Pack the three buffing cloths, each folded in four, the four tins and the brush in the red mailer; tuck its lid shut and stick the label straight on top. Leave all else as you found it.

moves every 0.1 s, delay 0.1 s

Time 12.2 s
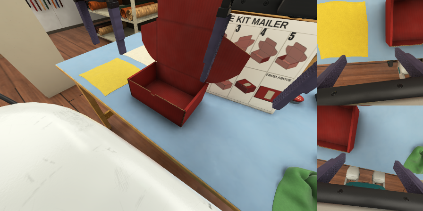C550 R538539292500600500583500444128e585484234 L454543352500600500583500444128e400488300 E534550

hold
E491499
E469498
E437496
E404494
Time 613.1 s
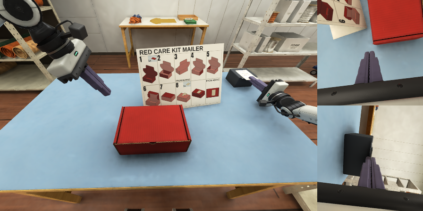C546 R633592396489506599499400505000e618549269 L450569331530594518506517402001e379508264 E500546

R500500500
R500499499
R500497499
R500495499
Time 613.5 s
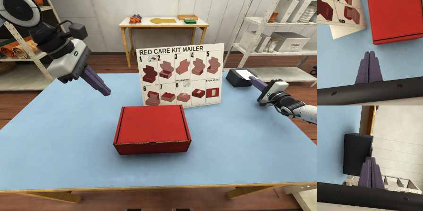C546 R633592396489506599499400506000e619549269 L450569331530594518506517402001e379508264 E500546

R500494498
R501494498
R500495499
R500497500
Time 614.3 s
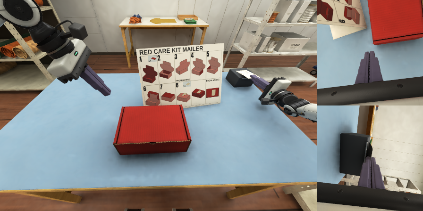C546 R633589396489506599499400506000e620547267 L450569331530594518506517402001e379508264 E500546

R500488498
R501482497
R500479496
R499478494
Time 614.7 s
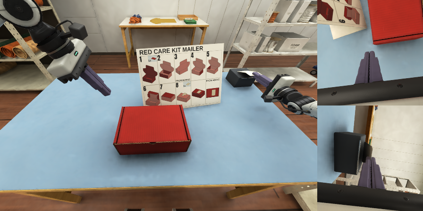C546 R633582394489506599499400506000e624542263 L450569331530594518506517402001e379508264 E500546

R498480492
R496481489501500500500
R493481487
R492482487501499500500
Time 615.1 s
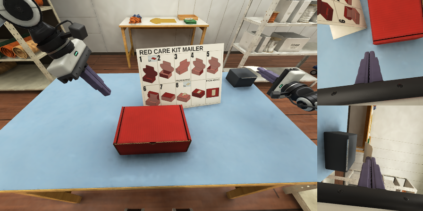C546 R631574390489506599499400506000e629538255 L450569331530594518506517402001e379508264 E500546

R492483488502499500500
R494489490
R495492493501500500500
R497496496
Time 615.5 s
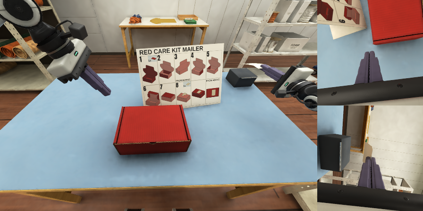C546 R629568385489504599499400504000e631537249 L450569331530594518506517402001e379508264 E500546

hold
hold
hold
B496500498
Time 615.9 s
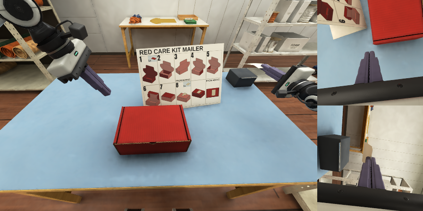C546 R629568385489504599499400504000e632537248 L450569331530594518506517402001e379508264 E500546

B487500491
B473500482
R501499498 B460501474
R501499497 B449502467
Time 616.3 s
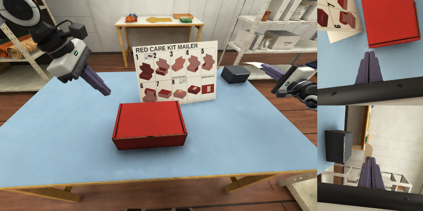C546 R629568385489504599499400504000e631537248 L450569331530594517506516402001e379508263 E500546

R501499498 L501499499 B442502462
B440502460
B441502461
B446502464
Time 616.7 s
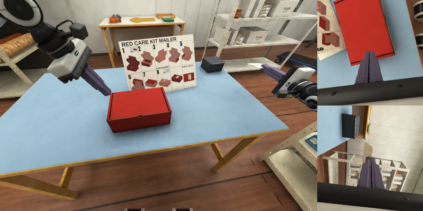C546 R629568385489504599499400504000e631537248 L450569331530594518506517402001e379508264 E500546

L499501501 B453502469
B464501476
R499501502 B477500485
R498502503 L499501501
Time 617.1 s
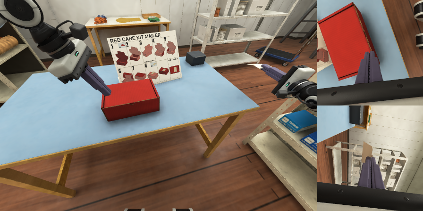C546 R629568385489503599499400503000e631537249 L450569331529594518506517402001e379508264 E500546

hold
R499501502
hold
hold
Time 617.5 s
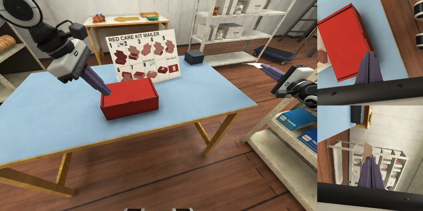C546 R628568385489504599499400504000e631537249 L450569331530594518506517402001e379508264 E500546

hold
hold
R495500500 L499500501
R489500499 L498500502
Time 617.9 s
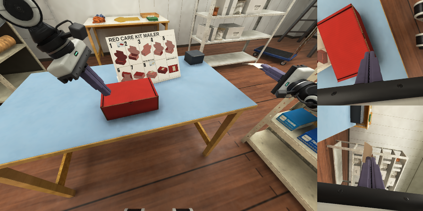C546 R628568385489504599499400504000e631537249 L450569331530594518506517402001e379508264 E500546

R480500499500499500500 L497499504500499500500
R471500498499498500500 L496499506500498500500
R462499497499498500500 L494499508500498500500
R457498497499498500500 L493499508500498499500
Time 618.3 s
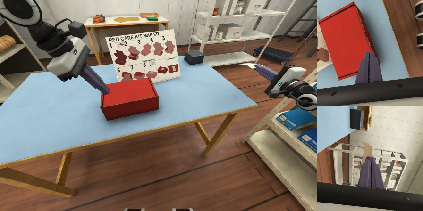C546 R616567384487504599500400504000e632538247 L448569334529594518508517402001e379509264 E500546

R452499497499497500500 L493499509500498499500
R448499496e497494509 L493499511500498500500e500502501
R446500495500498499500e496492512 L493499511500498500500e502499502
R446499494499497499500e495493515 L493499511500497500500
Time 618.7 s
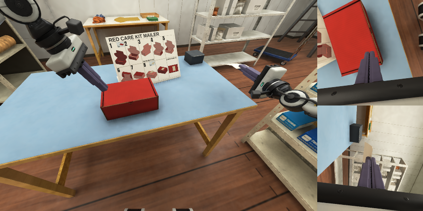C546 R593567382484505599499400505000e631536251 L445568338530594519511516402001e380509265 E500546

R447499494499497500500e494494516 L494498511
R449499493499497500500e492494517 L495499511501498500500e502500502
R453500492 L496500510501498499500
R457500492499498500500 L497499509500498499500
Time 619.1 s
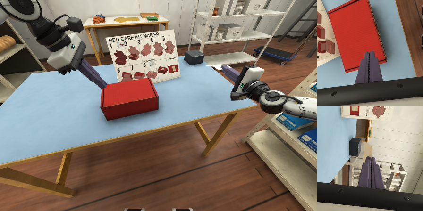C546 R571567379480507598498400507000e627533258 L442568343530593520515517402001e381509266 E500546

R458500492499498500500 L498499508500498500500
R459500491499498500500 L498500508500498500500
R459501491499498500500e488495519 L498501508500498500500
R459501491499498500500e484496522 L498501508500498500500
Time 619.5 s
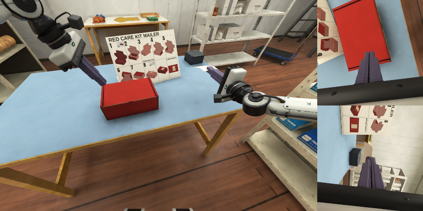C546 R553567375477508597498400508000e622532266 L441568346529593521517516403001e382509268 E500546

R459501491499498500500e483497522 L498501508501498500500
R459501491499498500500e482498522 L499500507
R459500490499498500500e479498523 L499500507500498500500
R459501490499498500500e477499523 L499501508
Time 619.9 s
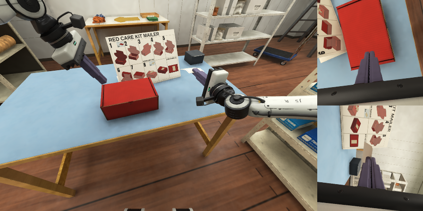C546 R535568371475510596498400510000e614531276 L441568349529593522520517403001e383509270 E500546

R459501490499498499500e476501522 L499502508500498499500
R459501490499498499500e476501521 L499501507
R460501490499498500500e473499521 L499500507500498500500
R460502490 L500501508500498500500
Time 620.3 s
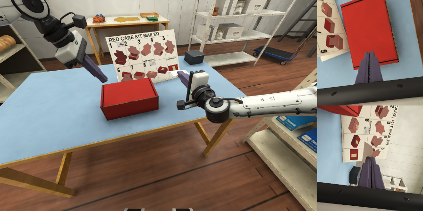C546 R517568366472511595497401511000e603532285 L440569353529593522523516404001e385509272 E500546

R460503490499499500500 L499503508500498500500
R459502490e468503518 L499501508501498500500
R460502490499499499500e465501517 L500501508501498500500e504502504
R459502490498499499500e464502515 L500501508500498499500e504499505
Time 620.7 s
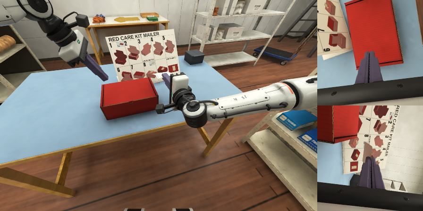C546 R499568362471513595496401512000e589532293 L440568356528593524525517405001e387509273 E500546

R458502490e459503514 L501502509500498499500
R455506488498500500500 L503506510500498500500
R452507488 L506505513500497500500
R453509488498500499500 L508505513500497499500
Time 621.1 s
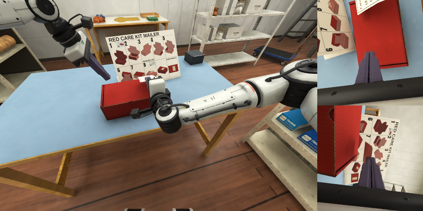C546 R480571357471516594496401515000e570536299 L441571361528593524529516406001e390510277 E500546

R462508490e462508503 L508506511501497499500
R474506493499500500500e473504501 L505505508501498500500
R487503496 L503502503
L501501501
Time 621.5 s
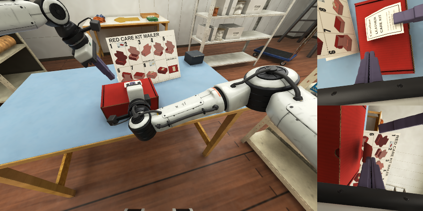C546 R468574353472517594495402517000e557538299 L444573364528593525531516406001e393511279 E500546

R500499500500499500500
hold
R500500500
hold
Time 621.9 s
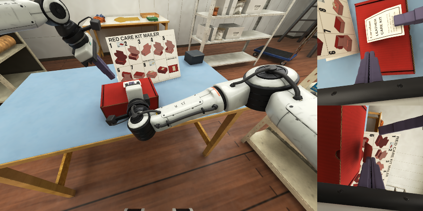C546 R467574353471517594495402517000e558538299 L444573364528592526532516407001e393511279 E500546

hold
hold
R500500501
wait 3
R500501500 L501500501499500500500
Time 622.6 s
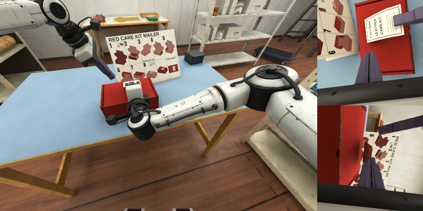C546 R467574354471517594495402517000e558538299 L444573364528592526532516407001e393511279 E500546

R499503500 L503501502499500501500
R499505501 L506502502498500502500
R499507501 L508502502497500503500
R500507500 L509502503497500503500
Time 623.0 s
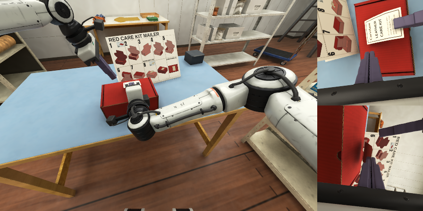C546 R467576354471517594495402517000e557539299 L446573365526594523531514406001e397511282 E500546

R500507500 L510503504498500502500
R500506500 L510503504498500502500
R500506499 L511504504497500503500
R501506498 L513505504497500503500
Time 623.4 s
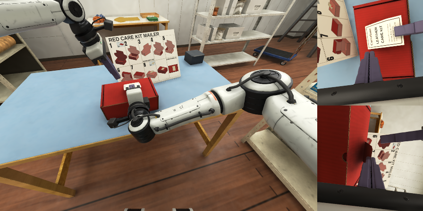C546 R467578354471517594495401517000e557541299 L450575367522596519531511405001e404511286 E500546

R501506497 L513505505497500503500
R500505497 L512505505498500503500
R500505498 L513506504498500503500e520500508
R501505499 L512508504498500502500e520501508
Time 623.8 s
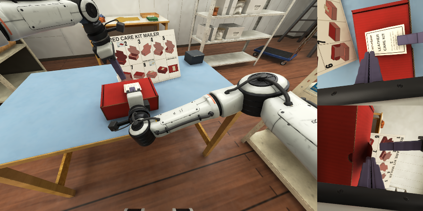C546 R467581353471517594495402517000e557543299 L456577369518597515530509405001e413512291 E500546

R501506499 L512509504498500502500
R500506499 L512511504498500502500
R500505500 L511510504
R500504500 L509508503499500501500
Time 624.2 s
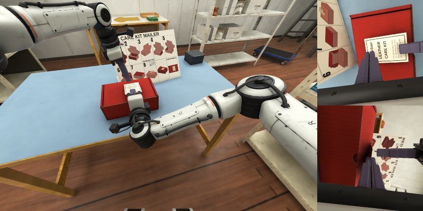C546 R467583352471517594495402517000e556544299 L461581371516598512530507405001e421515294 E500546

R500502499 L506505502
L503503501
hold
hold
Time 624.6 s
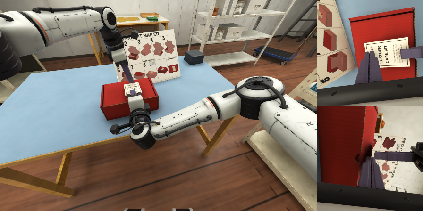C546 R468584352471517594495402517000e557545299 L463583371515598511530506405001e423516295 E500546

L500503501
L500506501
L500508501
L500507501
L500506501
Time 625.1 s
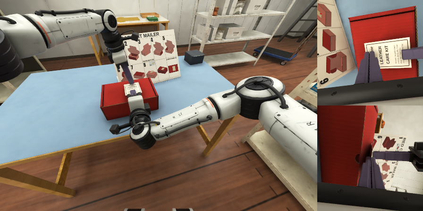C546 R468584352471517594495402517000e557545299 L463585372515598511530506405001e423517295 E500546

L500504500
L500503500
L500502500
hold
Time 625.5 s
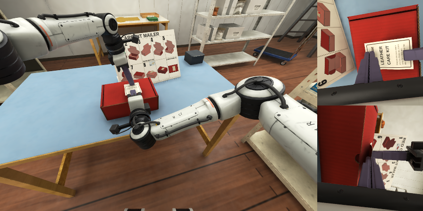C546 R468584352471517594495402517000e557545299 L463587372515598511530506405001e423518295 E500546

hold
R500499501500500500514
R500497501
R500496501
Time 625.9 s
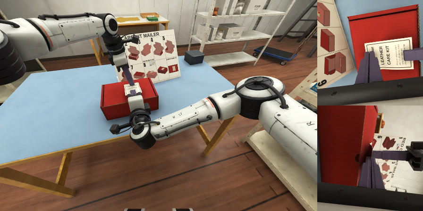C546 R467583352471517594495402516000e557544299 L463587372515598511530506405001e423518295 E500546

R500497501
R500498501
hold
R500500499
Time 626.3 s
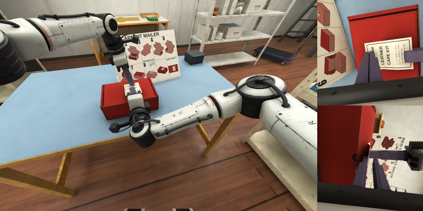C546 R467582353471517594495402516014e557544299 L463587372515598511530506405001e423518295 E500546

R501500497e498498500
R502500494e498498500
R502499492e499499500
R503499491e501500500
